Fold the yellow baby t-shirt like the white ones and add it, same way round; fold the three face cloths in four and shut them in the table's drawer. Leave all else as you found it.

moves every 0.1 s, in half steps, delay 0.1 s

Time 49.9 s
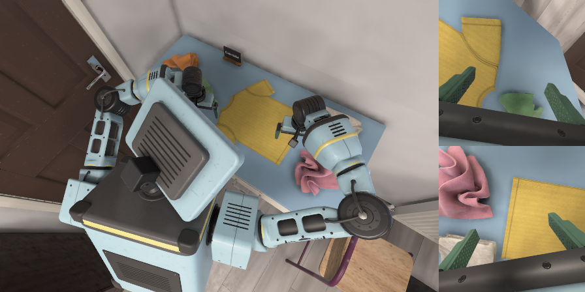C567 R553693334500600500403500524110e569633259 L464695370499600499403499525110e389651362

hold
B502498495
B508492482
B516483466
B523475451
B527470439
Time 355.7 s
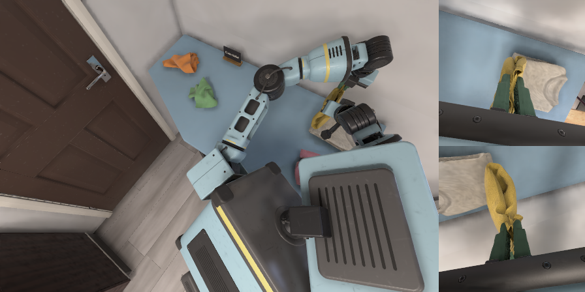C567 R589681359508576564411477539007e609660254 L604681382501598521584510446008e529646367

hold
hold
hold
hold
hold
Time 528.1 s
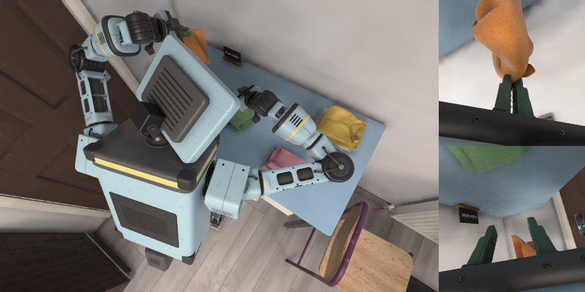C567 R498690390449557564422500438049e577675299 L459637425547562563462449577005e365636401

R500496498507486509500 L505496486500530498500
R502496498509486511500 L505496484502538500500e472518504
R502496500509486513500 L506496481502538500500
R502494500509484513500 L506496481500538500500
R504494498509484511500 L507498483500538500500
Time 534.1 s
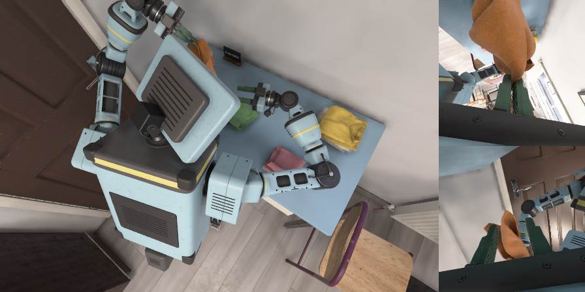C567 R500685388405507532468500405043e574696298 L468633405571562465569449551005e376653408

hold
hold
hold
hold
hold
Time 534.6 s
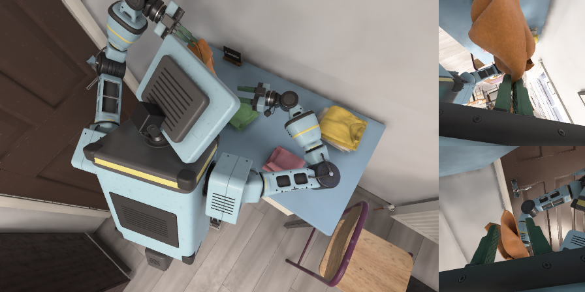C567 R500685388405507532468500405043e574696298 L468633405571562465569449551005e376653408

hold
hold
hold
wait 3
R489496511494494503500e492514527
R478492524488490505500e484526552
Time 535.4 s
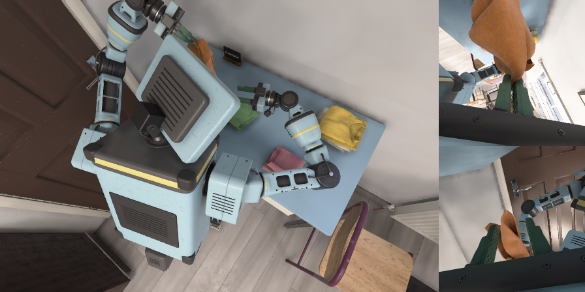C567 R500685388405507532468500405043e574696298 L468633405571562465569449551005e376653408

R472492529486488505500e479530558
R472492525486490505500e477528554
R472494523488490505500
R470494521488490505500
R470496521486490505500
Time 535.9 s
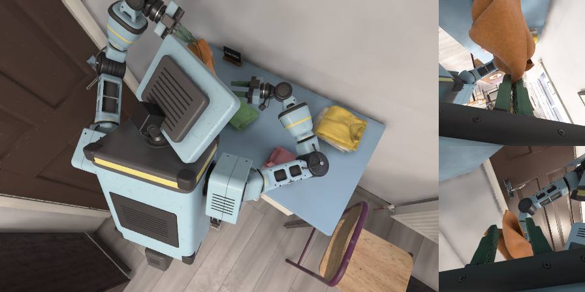C567 R493683394402505522478488403043e569702312 L468633404571562465570449551005e376653408

R470498519486490505500
R469498517e475520536
R467500513498498500500
R465502509
R462500505
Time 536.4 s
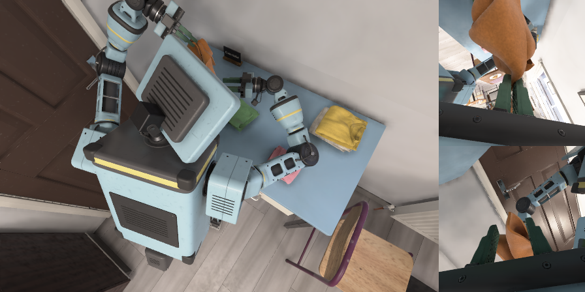C567 R485682399401504514485479403043e563706322 L468633405571562465570449551005e376653408

R460502502
R462502499
R476500500
R492500501
hold
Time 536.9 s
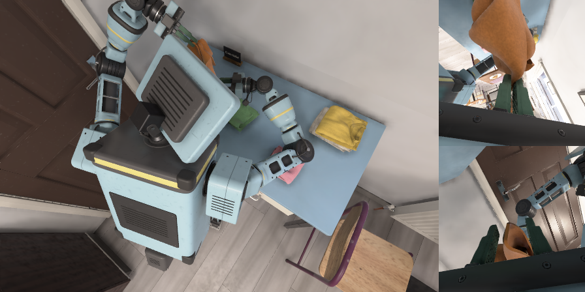C567 R476682399401504514485479403043e561707326 L468633405571562465569449551005e376653408

hold
hold
R500500500500500500496
hold
R500500500500500500496
hold
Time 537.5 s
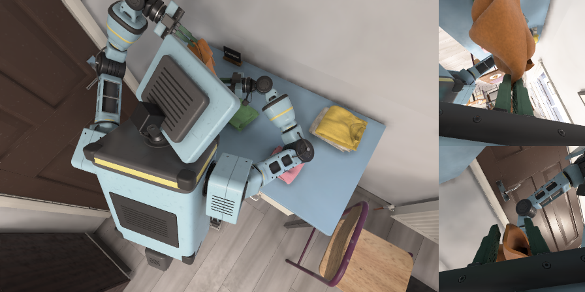C567 R476682399401504515485479403035e561707326 L468633405571562465569449551005e376653408

R500500500500500500496
hold
R500500500500500500496
hold
R500500500500500500496
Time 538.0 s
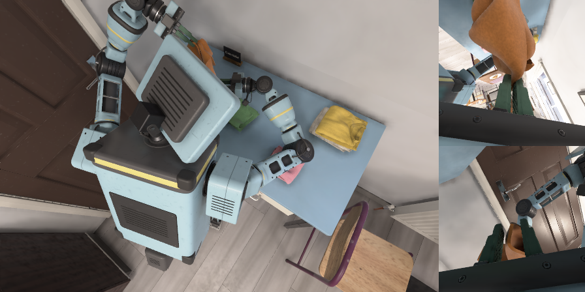C567 R476682399401504515485479403027e561707326 L468633405571562465569449551005e376653408

hold
R500500500500500500496
hold
R500500500500500500496
hold
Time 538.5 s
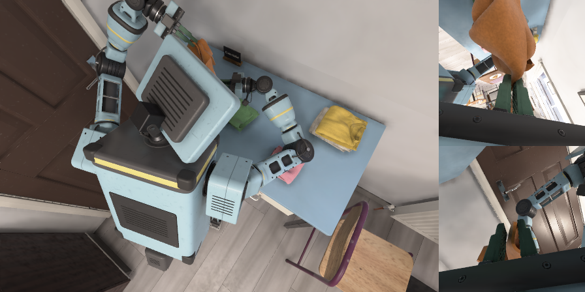C567 R476682399401504515485479403015e561707326 L468633405571562465569449551005e376653408

R500500500500500500496
hold
R500500500500500500497
hold
R500500500500500500497
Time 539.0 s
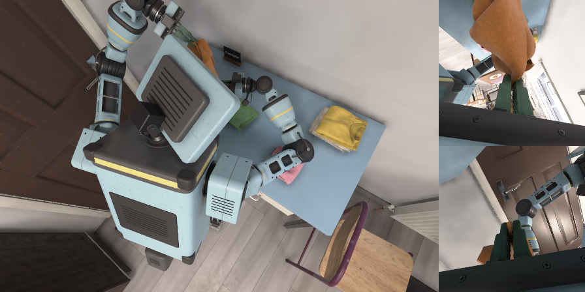C567 R476682399401504515485479403006e561707326 L468633405571562465569449551005e376653408

hold
hold
hold
hold
R500500500500500500506
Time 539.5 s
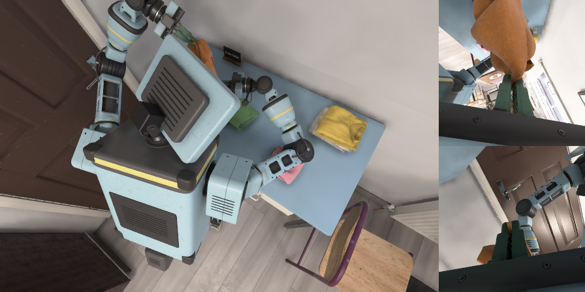C567 R476682399401504515485479403003e561707326 L468633405571562465569449551005e376653408

hold
hold
hold
hold
hold
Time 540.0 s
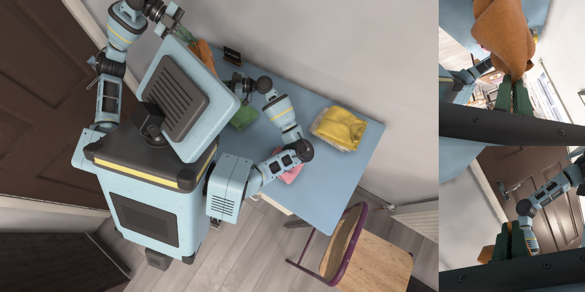C567 R476682399401504515485479403003e561707326 L468633404571562465569449551005e376653408

hold
hold
hold
hold
hold
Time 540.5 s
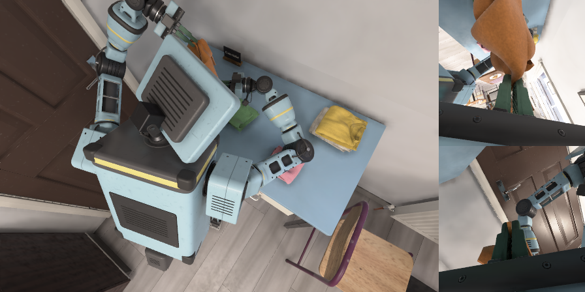C567 R476682399401504515485479403003e561707326 L468633405571562465569449551005e376653408

hold
hold
hold
R510488501503504488500 L495500514500494500500
R520476504508508475500 L491502529500486500500
R523470508509512467500 L489504533500484500500
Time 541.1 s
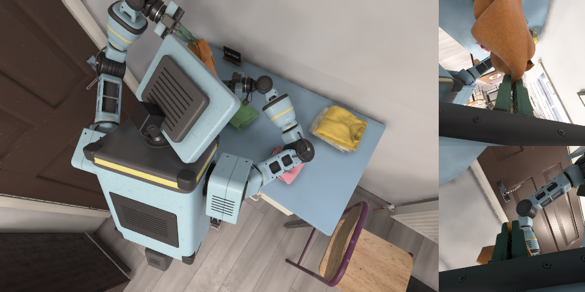C567 R476682400401507516483481403003e561705326 L468633406571562466569449552005e376653408

R519470508509512467500e522430502 L491506533500484500500
R519468510509512467500 L493506535500482500500
R519466512509510469500 L493508535500482500500
R517466513509510469500 L493510533500484500500
R517466515509512467500 L495512535500482500500
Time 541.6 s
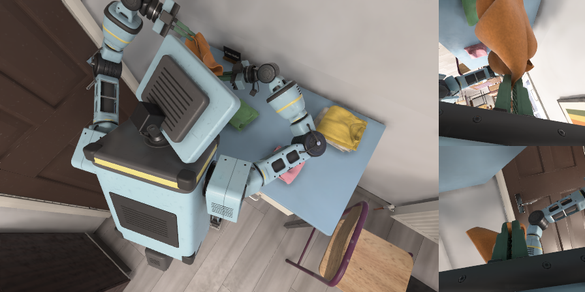C567 R482673402410533527470496405003e566688327 L465635415576562478560449562005e371654408

R515464515509512467500 L497512534500482500500
R513466515507512469500 L497512532500482500500
R513466515502516472500 L497516534496476502500e482496498
R512464517496522474500 L497520536492468505500
R510462519494526474500e485428517 L497526536491466507500
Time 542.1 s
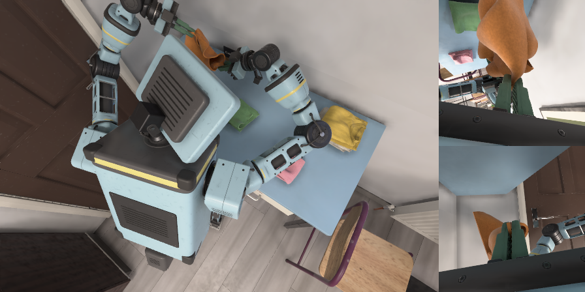C567 R486664406426555539460512409003e566673331 L464639424578562491548451573005e367655408

R508462521492528477500 L499530534491466507500
R506460522492526477500 L499538536491466507500
R504460524492526477500 L499542536491466507500
R500460526494526476500 L501548536491466507500
R498460526494526474500 L501552536491464509500
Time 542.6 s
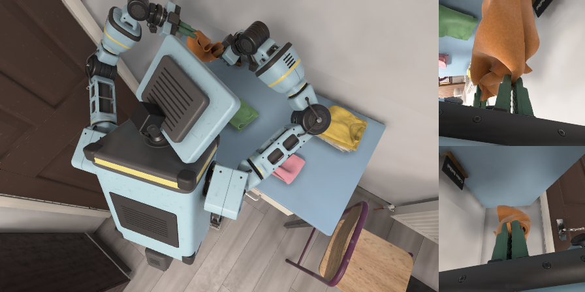C567 R488654412451572549443516420003e559655337 L464648434574567509525460588005e364655408

R498458526492528475500 L501554536489464509500
R496456528492528477500 L503556534489466507500e504506502
R495456529494526476500 L503562534491466507500e504504502
R494458527494524476500 L503560532493468507500
R495472516497516486500 L502536520494480505500
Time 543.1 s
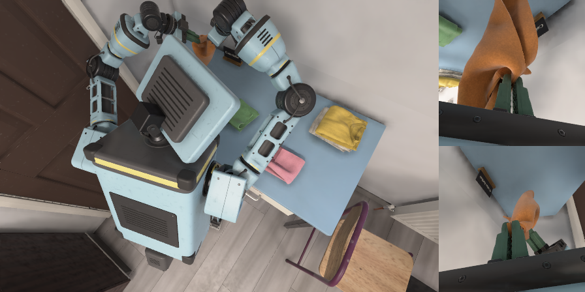C567 R487643419482584552429525434003e543637344 L464663443563574525498470595005e365657408

L501514508
hold
hold
hold
hold
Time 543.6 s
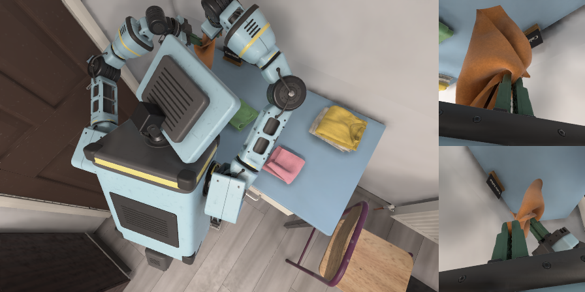C567 R487639422491585551427529439003e537633346 L465668446559576528490472596005e366658408

L500498500500500500510
L498498500500500500522
L496498500
L494498503500500500518
L492498503
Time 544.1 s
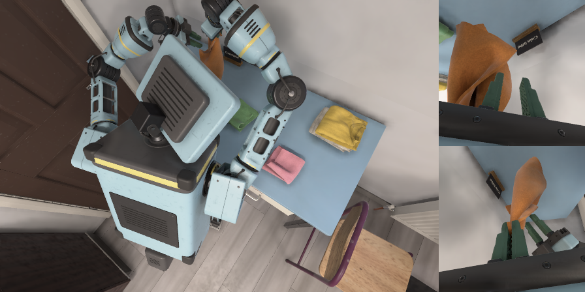C567 R487639422490585551427529438003e537633346 L464667446559576528490472596027e365658408

L490500503500500500503
L486502503500498500500
L482502506500494498503
L479502508502492496500
L475504508502492498504
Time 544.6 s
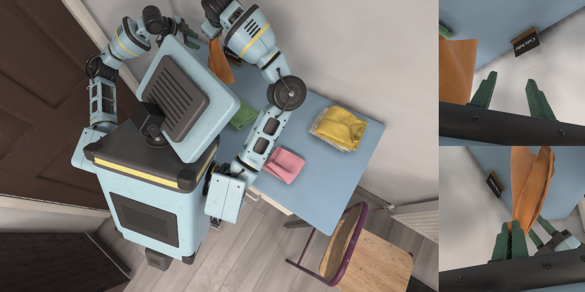C567 R487639422490585551427529438003e537633346 L461668447559576529488472595046e363658408

L469506509500492498500
L469508509500494498500
L479506508500496498500
hold
hold
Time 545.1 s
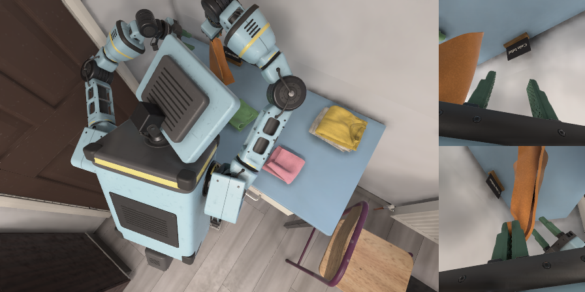C567 R486639422490585551427529438003e537633346 L454669449558574533481472594050e356660407

hold
hold
hold
hold
hold
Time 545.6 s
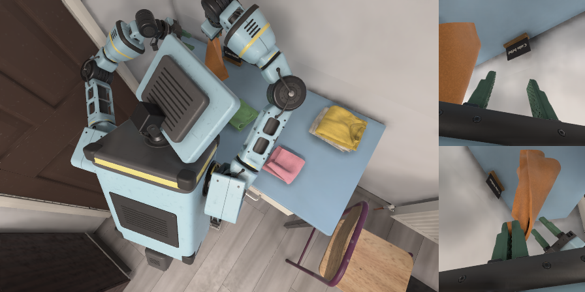C567 R487639422490585551427529438003e537633346 L454669449558574533481472594050e356660407

hold
hold
hold
hold
hold
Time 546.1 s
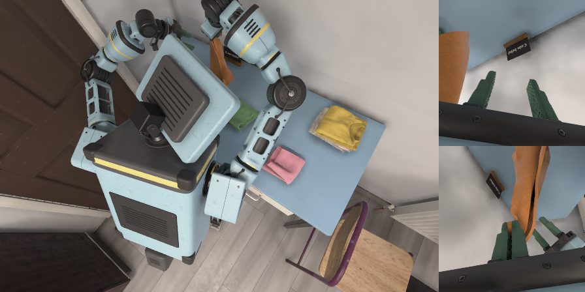C567 R487639422490585551427529438003e537633346 L454669449558574533481472594050e356660407

hold
hold
hold
hold
hold
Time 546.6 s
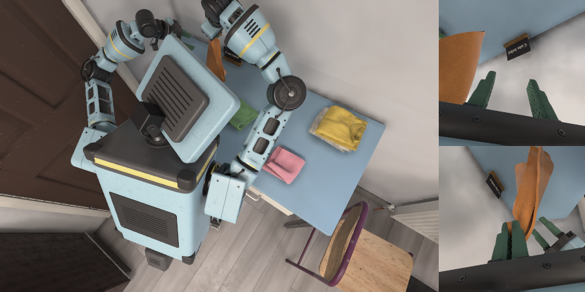C567 R487639422490585551427529438003e537633346 L454669449558574533481472594050e356660407

hold
hold
hold
hold
hold
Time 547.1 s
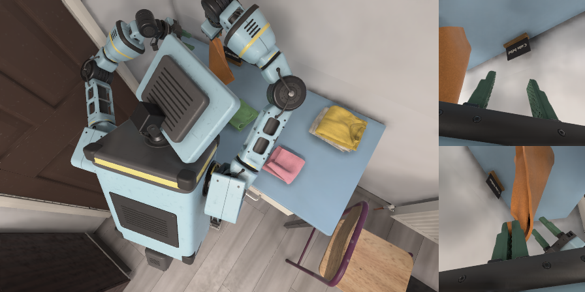C567 R487639422490585551427529438003e537633346 L454669449558574533481472594050e356660407

hold
hold
hold
hold
hold
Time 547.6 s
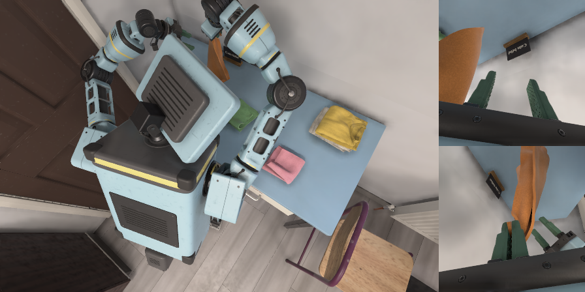C567 R487639422490585551427529438003e537633346 L454669449558574533481472594050e356660407

hold
hold
hold
hold
hold
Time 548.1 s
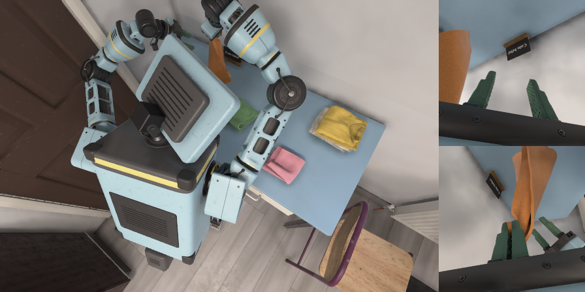C567 R487639422490585551427529438003e537633346 L454669449558574533481472594050e356660407

hold
hold
hold
hold
hold
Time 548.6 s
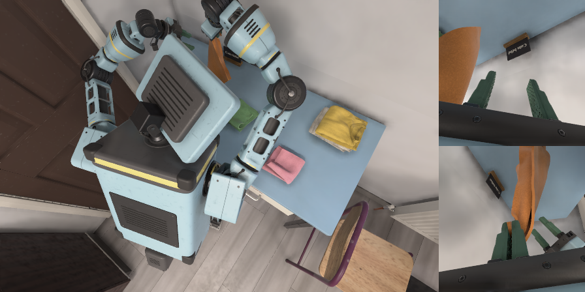C567 R487639422490585551427529438003e537633346 L454669449558574533481472594050e356660407

hold
hold
hold
hold
hold
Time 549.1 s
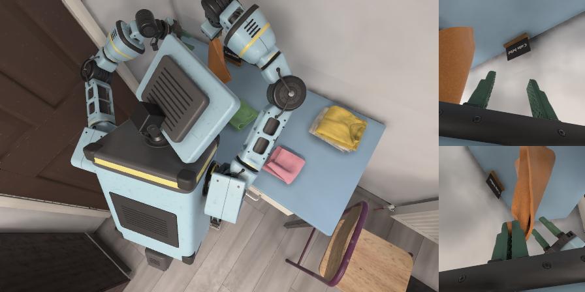C567 R487639422490585551427529438003e537633346 L454669449558574533481472594050e356660407

hold
hold
hold
hold
hold
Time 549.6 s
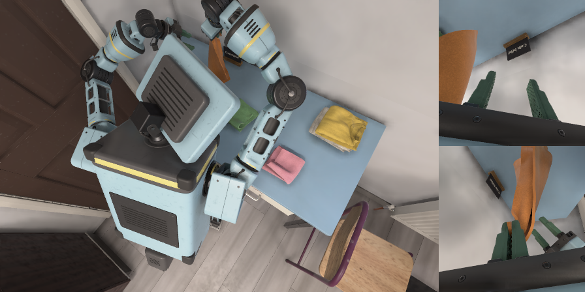C567 R487639422490585551427529438003e537633346 L454669449558574533481472594050e356660407

hold
hold
hold
hold
hold
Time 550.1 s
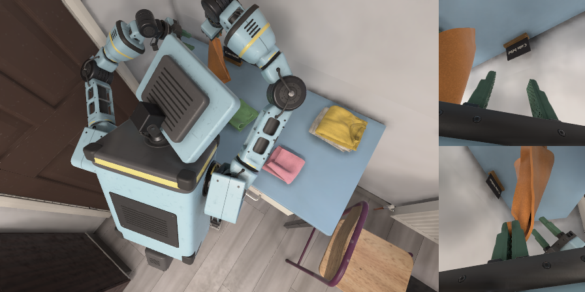C567 R487639422490585551427529438003e537633346 L454669449558574533481472594050e356660407

hold
hold
hold
hold
hold
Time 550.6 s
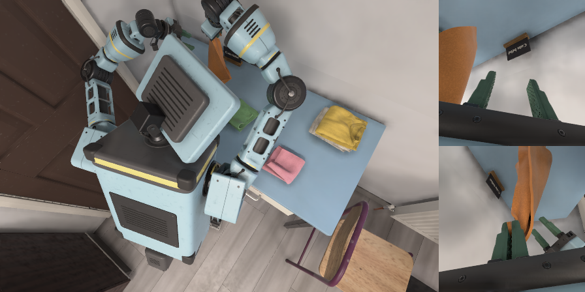C567 R487639422490585551427529438003e537633346 L454669449558574533481472594050e356660407

hold
hold
hold
hold
hold
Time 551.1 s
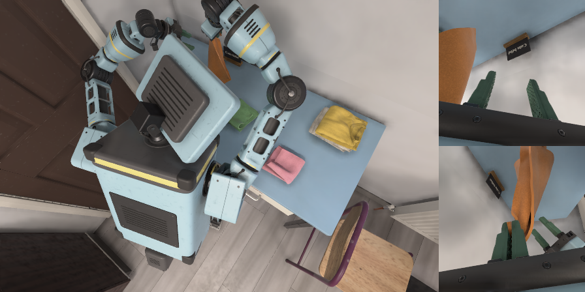C567 R487639422490585551427529438003e537633346 L454669449558574533481472594050e356660407

hold
hold
hold
hold
hold
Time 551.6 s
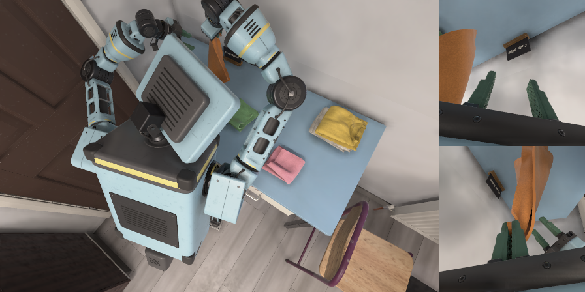C567 R487639422490585551427529438003e537633346 L454669449558574533481472594050e356660407

hold
hold
hold
hold
hold
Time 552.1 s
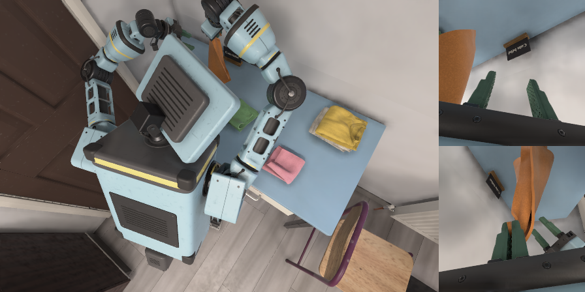C567 R487639422490585551427529438003e537633346 L454669449558574533481472594050e356660407

hold
hold
hold
hold
hold
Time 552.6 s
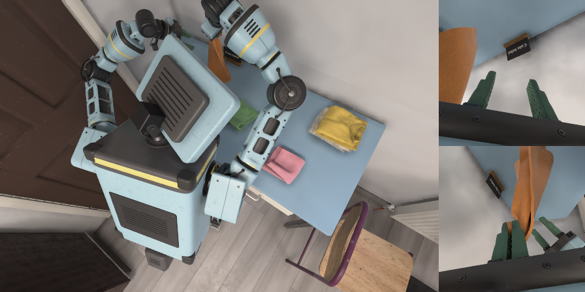C567 R487639422490585551427529438003e537633346 L454669449558574533481472594050e356660407

hold
hold
hold
hold
hold
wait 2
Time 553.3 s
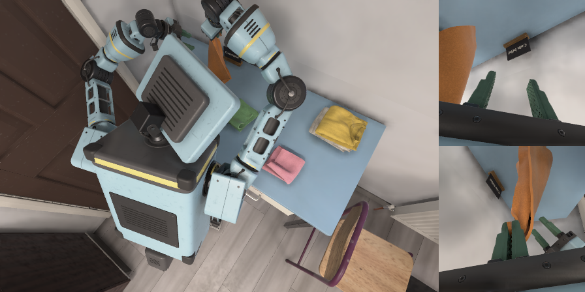C567 R487639422490585551427529438003e537633346 L454669449558574533481472594050e356660407

hold
hold
hold
hold
hold
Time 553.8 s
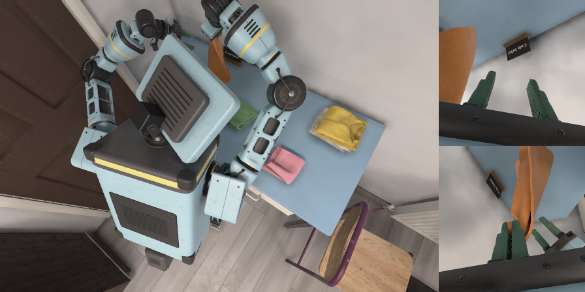C567 R487639422490585551427529438003e537633346 L454669449558574533481472594050e356660407

hold
hold
hold
hold
hold
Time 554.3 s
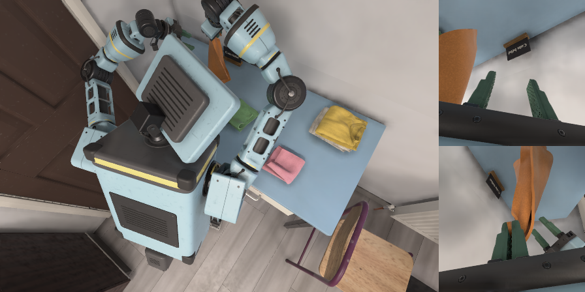C567 R487639422490585551427529438003e537633346 L454669449558574533481472594050e356660407

hold
hold
hold
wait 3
R502498500500502500500 L504500500
R514498499500514504500 L518498498502496498500
